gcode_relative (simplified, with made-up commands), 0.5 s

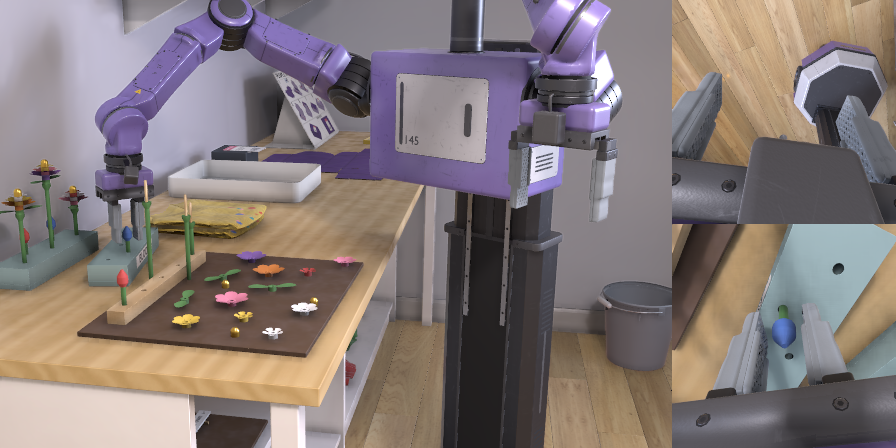R 518 -426 75, 0 -3 -100, 97 -26 1, 30. L 455 401 254, 0 0 -100, 0 -100 0, 94. Base. Camera 1353 845 484, -72 -64 -26, -67 74 0

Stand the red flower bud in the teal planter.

T1 G91 G1 X16.2 Y18.3 Z57.5 A0.0 B0.1 C-1.5 S29.6
